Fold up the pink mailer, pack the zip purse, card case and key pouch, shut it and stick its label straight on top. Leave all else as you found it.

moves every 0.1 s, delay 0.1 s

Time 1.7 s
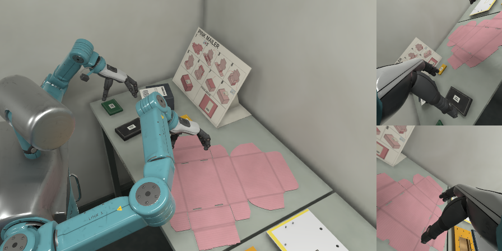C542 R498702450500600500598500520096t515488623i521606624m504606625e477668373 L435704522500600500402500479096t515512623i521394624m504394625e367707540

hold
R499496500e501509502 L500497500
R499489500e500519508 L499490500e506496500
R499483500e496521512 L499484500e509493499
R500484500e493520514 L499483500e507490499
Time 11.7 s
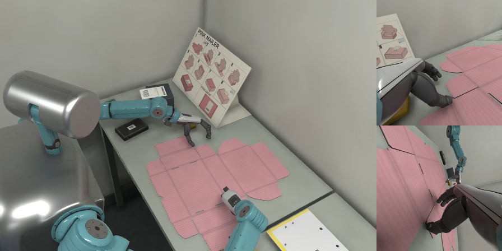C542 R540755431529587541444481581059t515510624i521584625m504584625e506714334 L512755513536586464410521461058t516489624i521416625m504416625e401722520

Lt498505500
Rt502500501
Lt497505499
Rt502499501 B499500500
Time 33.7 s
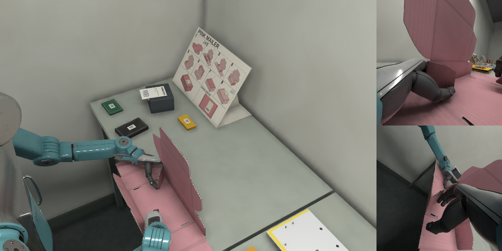C542 R474750402511598516482486597060t515509624i521584625m504585625e462706301 L477758459536551422410542486042t534477623i520417625m504422625e372730475

R527501480498492499500
R533500475497491499500i501500500
R538497472497493500500i500499500
R540494471497496500500
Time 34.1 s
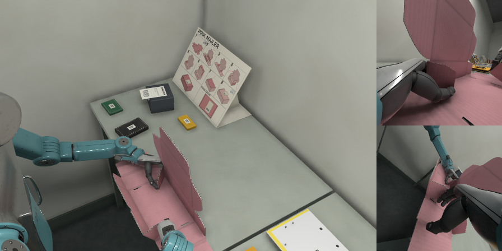C542 R486750392510598514471489595060t515509624i521585625m504585625e463702299 L477758459536551422410542486042t534477623i520417625m504422625e372730475

R542492474497498500500
R544493478
R546495494498500501500
R546498511
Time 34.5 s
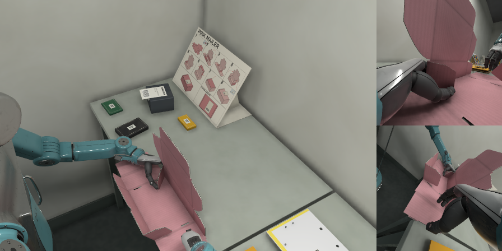C542 R504747381509599512468492594060t515509624i521584625m504585625e465698299 L477758459536551422410542486042t533477623i520417625m504422625e372730475

R547499522
R545501526499500500500
R533504527 L497513499
R519507527
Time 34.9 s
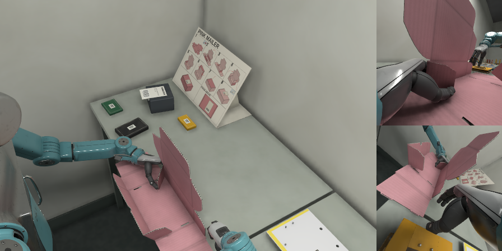C542 R523746390507599511468492594060t515509624i521584625m504585625e473698319 L477758459536551422410542486042t534477623i520417625m504422625e372730475

R505510525
R492512521499500500500
R482511509e496508490
R475508498499498500500e495508476
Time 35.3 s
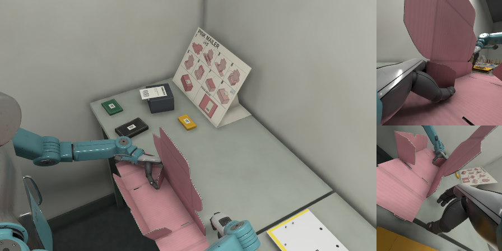C542 R524750398507599511467492594060t515509624i521584625m504585625e475698332 L477758459536551422410542486042t534477623i520417625m504422625e372730475

R469504493499495501500e494507474
R465501496499492502500e495506478
R463500502499491500500e496504483
R463500507499490498500
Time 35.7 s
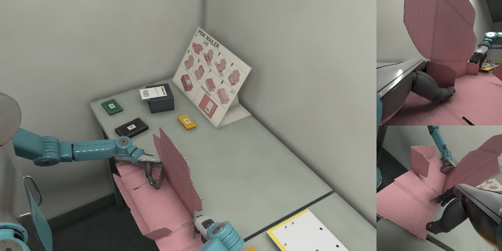C542 R509751397506599509460494591060t515509624i521584625m504585625e472701322 L477758459536551422410542486042t534477623i520417625m504422625e372730475

R469500513500490494500
R477501519501490491500
R486502527503489490500m501502501
R492504534505489490500
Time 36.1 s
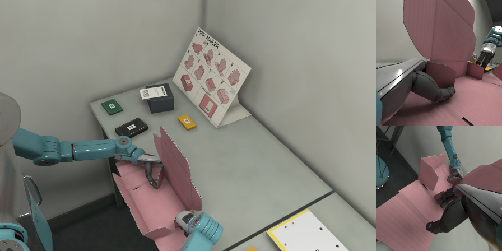C542 R499750402515598512448498585055t515509624i521584625m503576624e471702318 L476758460536551422410542486043t534477623i520418625m504422625e372730475

R499507536504491490500m501511501
R509503528504494492500m500506500
R510502520503497495500
R508501513502499497500
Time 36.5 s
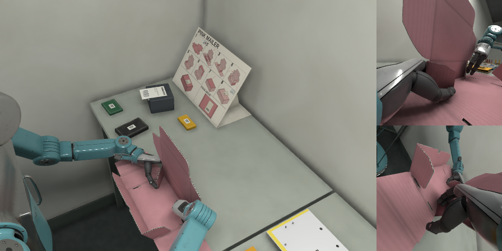C542 R500752416525595520438499578061t515509624i521584625m505586626e471704327 L476758460536551422410542486042t534477623i520418625m504422625e372730475

R505501507m500501500
Rm499501500
hold
Rm498502500
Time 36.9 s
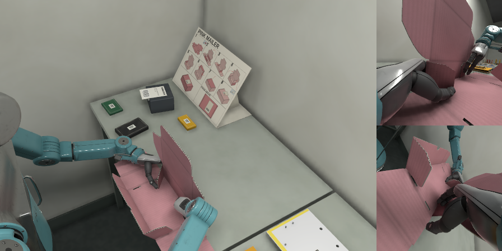C542 R501752418526594522437500578060t515509624i521584625m506585625e471704330 L477758460536551422410542486042t534477623i520417625m504422625e372730475

R502501500500501501500
R501500494499503503500m497501500
R499499486498505506500
R498499476497507508500
R500499468498508508500
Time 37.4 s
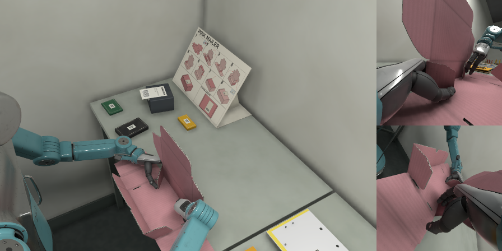C542 R500752414522596519440498580061t515509624i521584625m503586625e471704328 L477758460536551422410542486042t534477623i520417625m504422625e372730475

R506498460502507504500m500499501
R511498455506506500500m501499500
R507498454509506496500m501498500e484494446
R498499455511505493500
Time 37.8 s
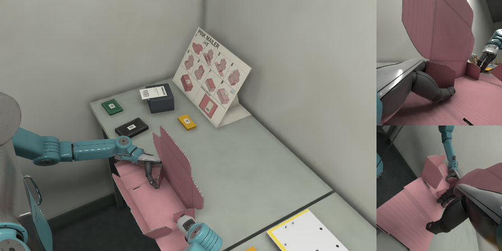C542 R501751399520596520448493585060t515509624i521584625m503586626e468704312 L477758460536551422410542486042t534477623i520417625m504422625e372730475

R486500456512503491500
R476500457512502489500
R472500458512502488500
R472501460512502489500e469462453
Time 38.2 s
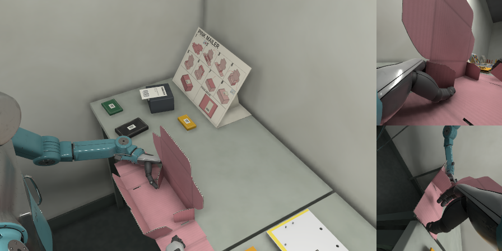C542 R496750381534588534452485586060t515509624i521584625m504584625e456698287 L477758460536551422410542486042t534477623i520417625m504422625e372730475

R478507468511502490500e476470468
R486514476509502490500e479489481
R494525483508501489500
R500536489508501488500e463548499
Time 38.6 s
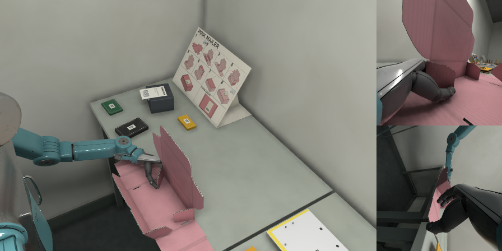C542 R486751367548575546452479585060t515509624i521584625m504584625e444687272 L477758460536551422410542486042t534477623i520417625m504422625e372730475

R506539495507501489500e461560509
R512532501504501492500e472551517
R516517507502500496500e491533518
R519501511502499499500e507514514
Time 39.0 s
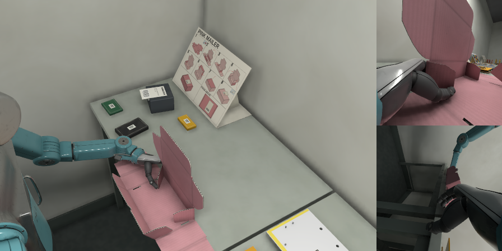C542 R490766365560561552449479584060t515509624i521584625m504584625e430708275 L477758460536551422410542486042t534477623i520417625m504422625e372730475

R516486511503497501500
R510472509504495502500m500501500
R504467509505494505500
R500468511505493509500
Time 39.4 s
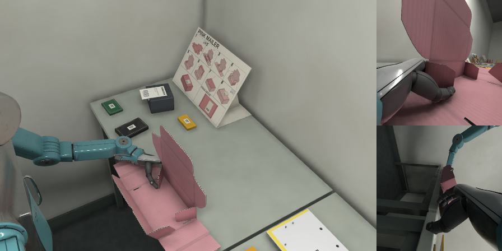C542 R495758369556559558445474579059t515509624i521584625m505583625e433710279 L477758460537551422410542485042t534476623i520417625m504422625e372730475

R500471513504493513500
R499474515504494515500e520490505 L497513497
R498476516503495517500m499501501
R497478516500495517500
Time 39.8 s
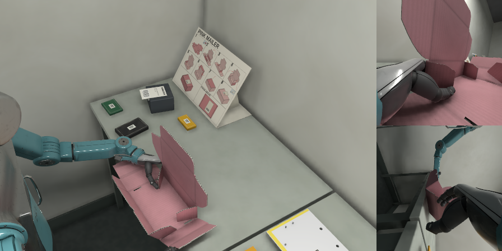C542 R493747375539563567443459571060t515509624i521584625m505584625e440706280 L477758460537551422411542485042t534476623i520416625m504422625e372730475

R497480516498495517500m498501500
R496481516497495518500
R496483517496497517500
R495485518494499516500
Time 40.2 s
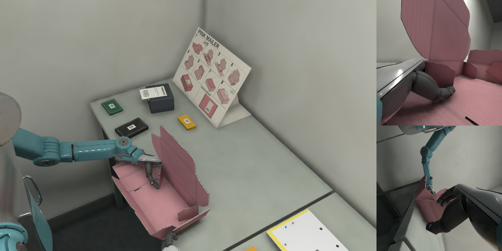C542 R491738382517572567450447569060t515509624i521584625m504584625e448704284 L477758459537551423411542485042t534476623i520415625m504422625e372730475

R494487518492503514500
R493490519490506512500
R493493517491507510500
R496495512493506507500
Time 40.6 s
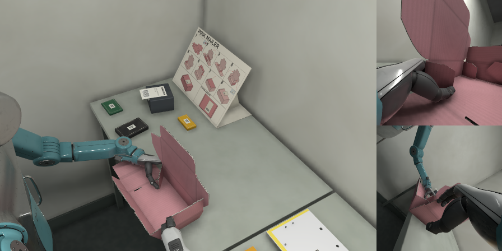C542 R488734388506580559462447576060t515509624i521584625m503584625e454701287 L477758459537551422411542485042t534476623i520415625m504422625e372730475

R498497507496504504500m501501500
R499499504498502502500
hold
hold
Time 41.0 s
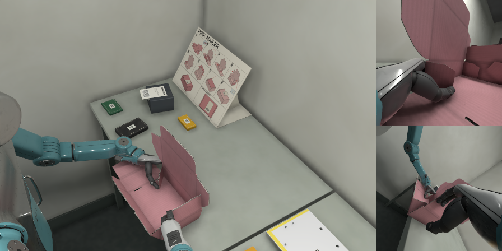C542 R487733392503585553471450582060t515509624i521583625m504585625e456699288 L477758459537551422411542485042t534476623i520415625m504422625e372730475

R500500503499503501500t500497500i501504500m500502500
R500500506496507501500t500492500i501511500m500509500
R500501510493512502500t500490500i501515500m500510500
R500501512492515503500i500514499m500507500e509485501
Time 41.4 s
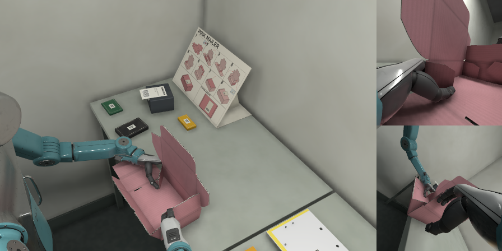C542 R486733392505586550476452584065t515507624i521586625m504588625e457697288 L477758459537551422411542485042t534476623i520415625m504422625e372730475

R497501510495516504500i500510499e507486500
R493501508498516505500
R490502505499516507500i500505499
R489503504501515508500i500503499
